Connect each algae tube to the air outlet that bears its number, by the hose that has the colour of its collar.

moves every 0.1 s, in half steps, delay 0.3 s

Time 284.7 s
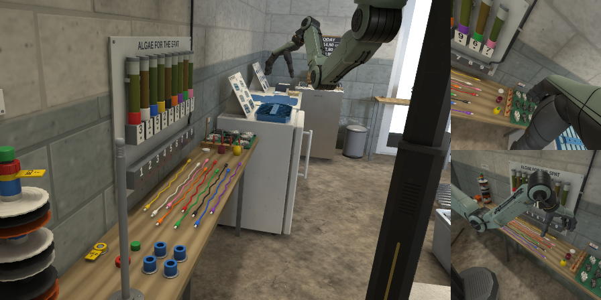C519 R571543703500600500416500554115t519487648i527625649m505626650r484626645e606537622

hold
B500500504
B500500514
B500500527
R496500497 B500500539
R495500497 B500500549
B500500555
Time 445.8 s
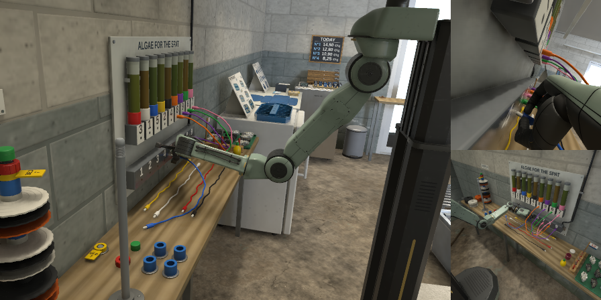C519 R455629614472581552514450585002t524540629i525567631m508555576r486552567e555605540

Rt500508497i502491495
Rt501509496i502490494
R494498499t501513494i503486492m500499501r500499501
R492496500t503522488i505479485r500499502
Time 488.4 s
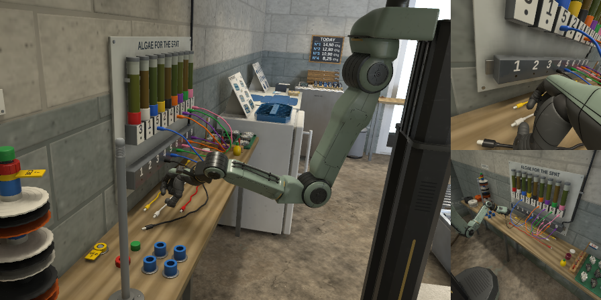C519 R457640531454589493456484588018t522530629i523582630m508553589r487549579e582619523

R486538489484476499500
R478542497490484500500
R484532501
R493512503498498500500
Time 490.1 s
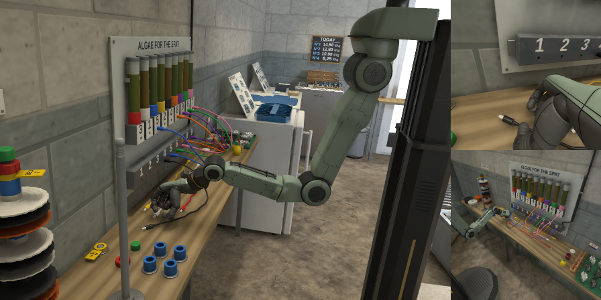C519 R453652524462586465432500574018t522530629i523582630m508553589r487549579e584619527

R487526485t500502500i500495500
R497516495t500502500i500495500
R502510500t500503500i501495500
R502506500t500503500i501495500
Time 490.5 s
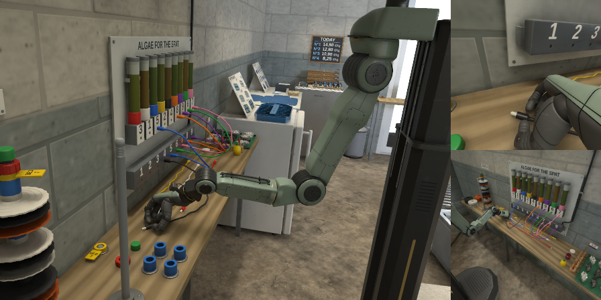C519 R447661518460586469439500579010t522535629i524575630m508553589r487549579e577617524

Rt499503500i500495500
Rt499503500i500495500
Rt499500499i500499499
Rt500505498i501494497m500500498r500500498
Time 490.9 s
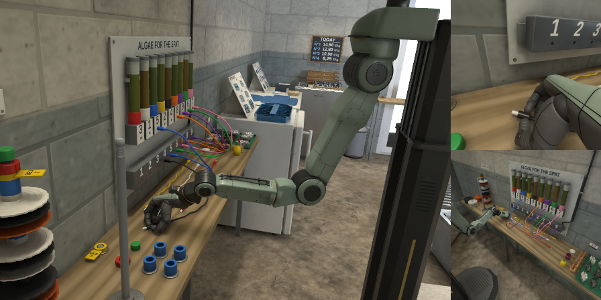C519 R447661518459586469439500579004t523538628i525570631m508553589r487549579e577617524

Rt500509496i502491495m500500496r500500496
Rt500511496i502490495
Rm500500496r500500497
Rm500500496r500500497
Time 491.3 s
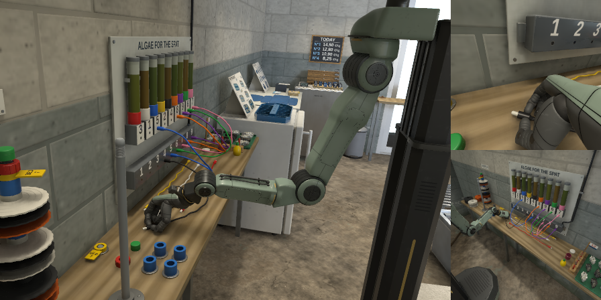C519 R447661518459586469439500579002t523539628i525567630m508553587r487549577e577617524

Ri502490495m500500496r500500497
Rm500500496r500501497
R502502500m500500496r500501497
R504484501
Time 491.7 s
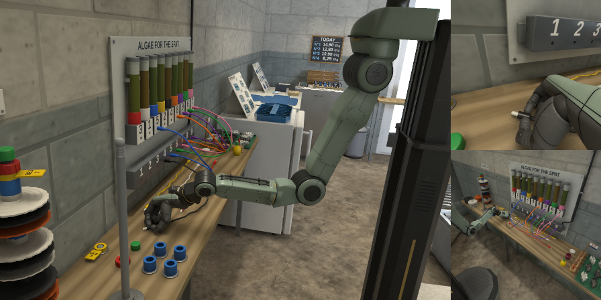C519 R447661518459586469439500579001t523539628i525567630m508553583r487549574e577617524

R508462502m500501497r500501497
R509446504500502500500t501507498i500493497m500501497r500501497
R510442510502506500500t501504499i500496498
R514430521504510499500t501506498i501494497r500501499
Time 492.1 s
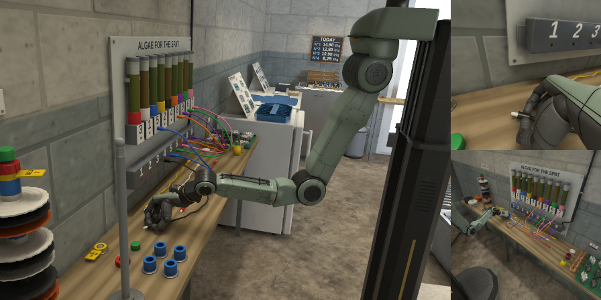C519 R448659518460586469439500579001t522539628i526567630m508553578r487550570e578617524

R518416532505514497500t501507497
R520408539507516495500t501508497i501492496
R522406539507518495500t501509496i501491495
R522406539507518495500t501510496i502490495
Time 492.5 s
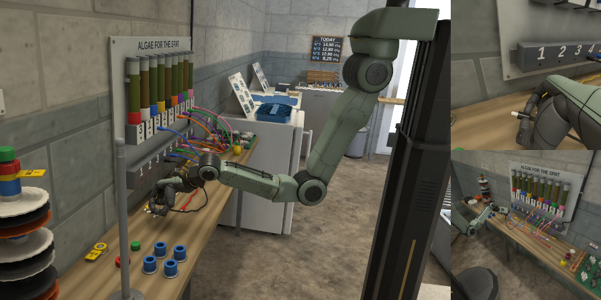C519 R451645521458587473444499583002t522539629i525567631m508554576r487551567e578618524

R520406539507518495500t501511495
R520406541507518495500
R522404543507518497500
R521408545507518497500
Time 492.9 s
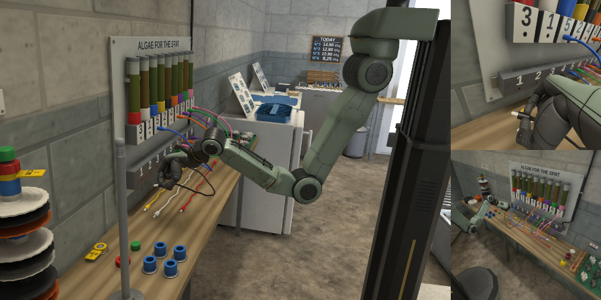C519 R456624530457589483455496589002t522539628i525567631m508554575r487552567e574616524

R520410549505520497500
R521412555504520499500
R522416562504522501500
R522424570500522502500
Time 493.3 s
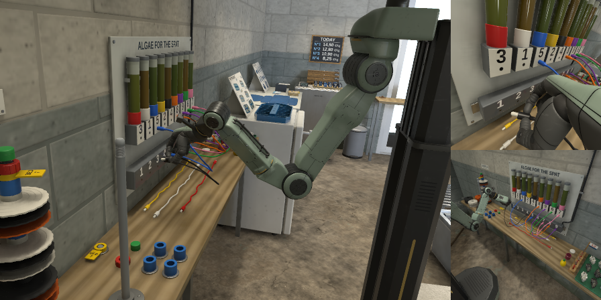C519 R461604540457590493468492594002t522539628i526567631m508554575r487552567e566612523

R520434580497524505500
R518450590494524509500t501509496i500492495
R517464595494524511500t501510496i500491495
R516478599491526512500t501507497i500494496
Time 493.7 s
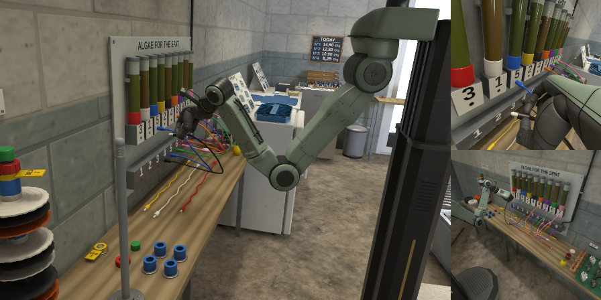C519 R466585557454589501487492599002t522539628i526567631m508554575r487552567e554605528

R515490603492526511500t501505499i501496498
R513500603493524505500t501505498
R512508601496524499500i501494497
R508522598497524493500
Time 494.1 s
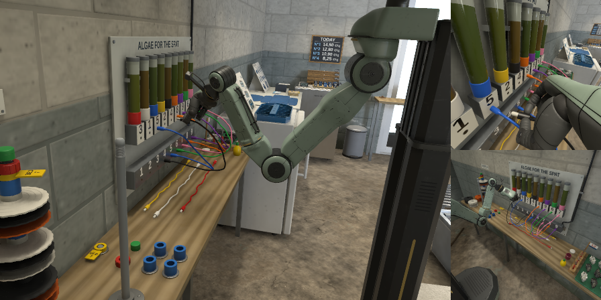C519 R469579579447585504506499600002t522539628i525567631m508554575r487552567e551603538

R501532592499524487500t500506497i501493496
R486532577500520488500t501508497i502492496
R474532556502512492500i502491495
R466528534501506496500t501509497
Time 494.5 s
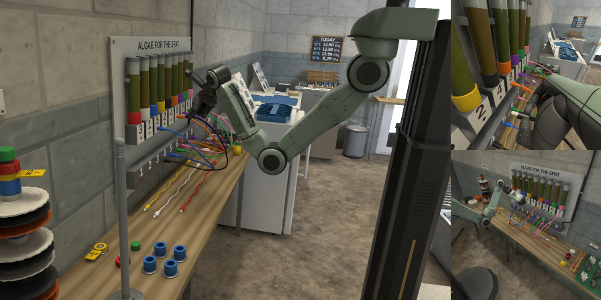C519 R471584601452587510524501597002t522539628i525567631m508554575r487552567e549600547

R466522517500504498500t501510496i502490494
R474512507
R485508503i501490494
Rt501509496i500491495
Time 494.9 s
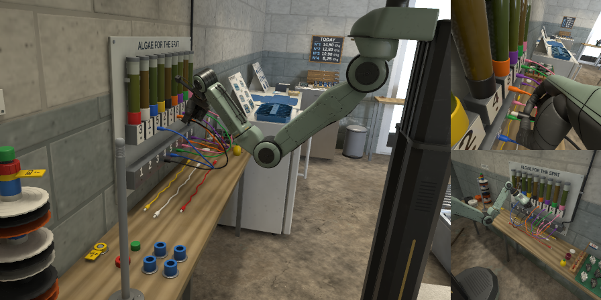C519 R466589610457589513530501595002t522539628i525567631m508554575r487552567e547597551

Rt500505498i500494497
Rt500504499i501495498
hold
Ri501495497
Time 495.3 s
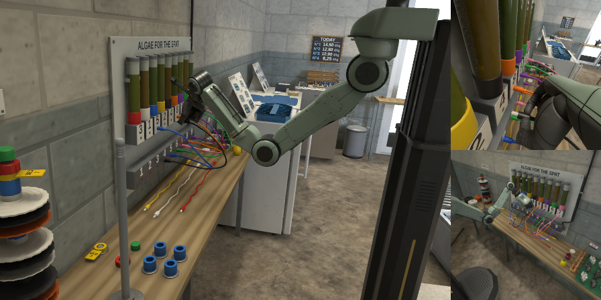C519 R463591611457589514530500595002t522539628i525567631m508554575r487552567e546595551

hold
R500498500
hold
R500498500
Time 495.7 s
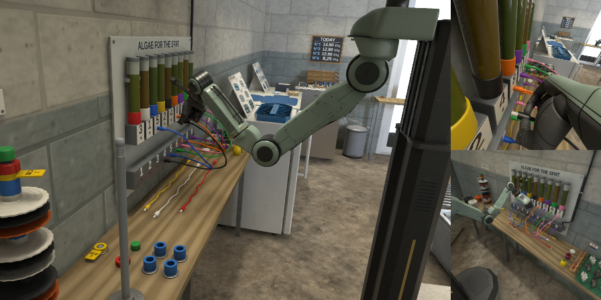C519 R463591611457589514530500595003t522539629i525567631m508554575r487552567e546595551

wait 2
R491502502502502502500
R482502507504504503500
R480502506502504502500
R480500506
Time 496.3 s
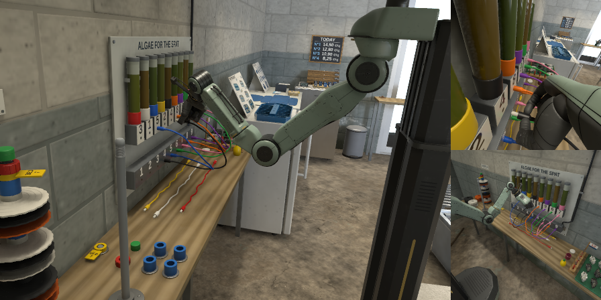C519 R463591611457589514530500595003t522539629i525567631m508554575r487552567e546595551

R483500505500502502500
R485500503
hold
hold
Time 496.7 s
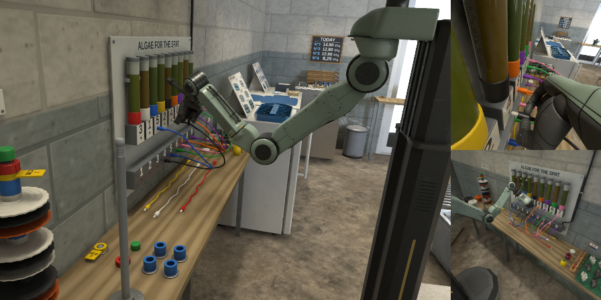C519 R458591613455588516533500594003t522539629i525567631m508554575r487552567e543593551

Rt501506498i501494497
Rt501507497i501493496
Rt501510496i502490495m500500501
R494498501t502517492i503484490m500500502r500500501
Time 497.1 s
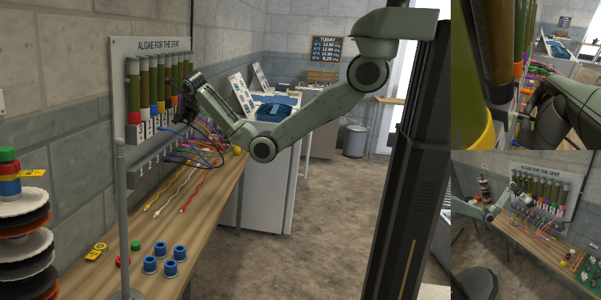C519 R457591613455588516533500594002t521539629i525567631m508554575r487552567e543592551

R490498500t504525486i505477484
R486498499m500500501
R484500501t505525485i504476483m500500499
R481500502500502498500r500500499
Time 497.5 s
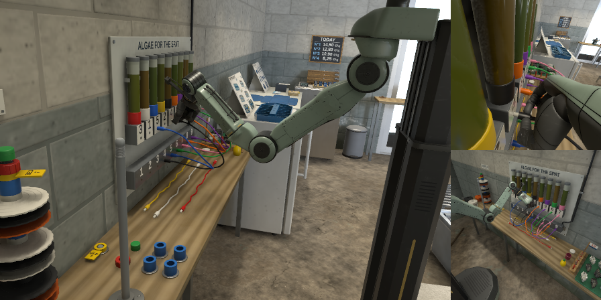C519 R457591613455588516534500594001t521540628i526567631m508554577r487552568e542592551

R481500502t505525486
R479500504
R477500503500500500500
hold
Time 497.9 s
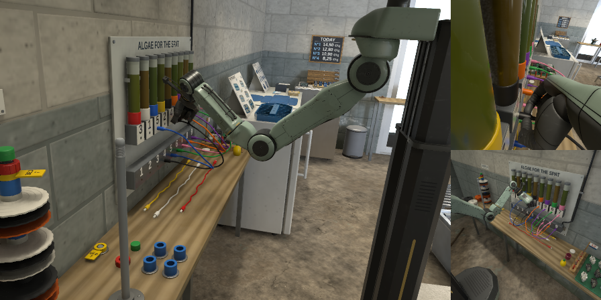C519 R455591613456588516535500594000t520541628i525567631m508554576r487552568e541591551

hold
hold
R477504501
R473504503
hold
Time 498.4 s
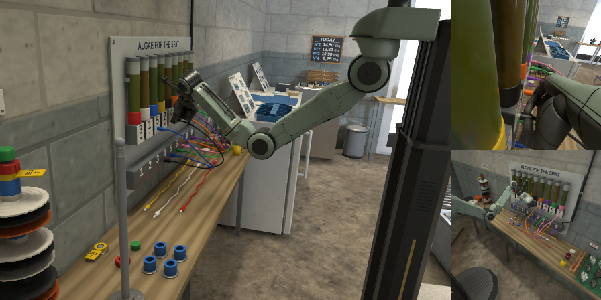C519 R455591613456588517535500594000t517541628i525567631m508554576r487552567e540590552

hold
hold
R477504501
R475504501
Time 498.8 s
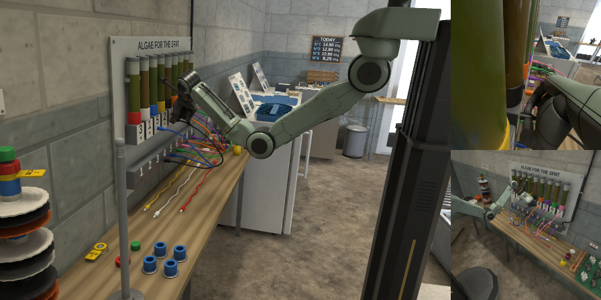C519 R454591614456588517535500594000t517541628i525567631m508554576r487552567e539589552

hold
hold
R487504501
R498502500
R504500499
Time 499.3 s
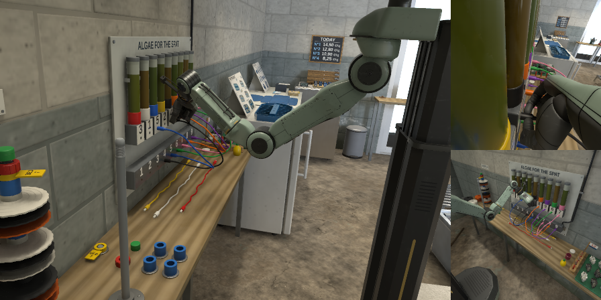C519 R453591614456588517536500593000t516542627i525567631m508554576r487552567e539589552

R504500499500500498500
R504500499
Rt507523487i505477485m500500499
hold
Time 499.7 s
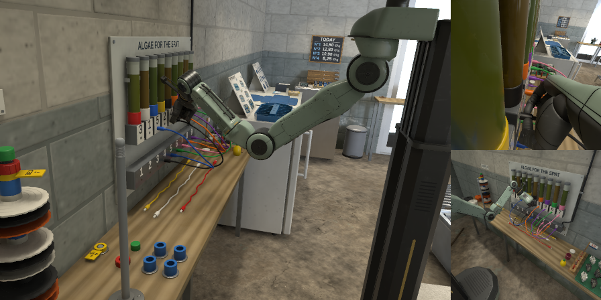C519 R454591614456588517535500594000t518541628i525567631m508554576r487552567e540590551

Rt507525485i505476483
Rt505519490i504481488
R502500498t501507497i501493497
R500500500t500499500i499500500
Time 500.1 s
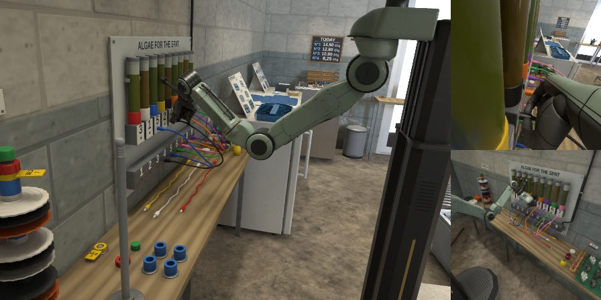C519 R454591613456588517535500594000t519541628i525566631m508554575r487552567e540590551

hold
R502500498500498500500i500501500
R517484495500492500500t500500499i500501499
R534466493500484500500t500497499i500503499
R540454492500478500500t501494500i499508499m500499504r500499503
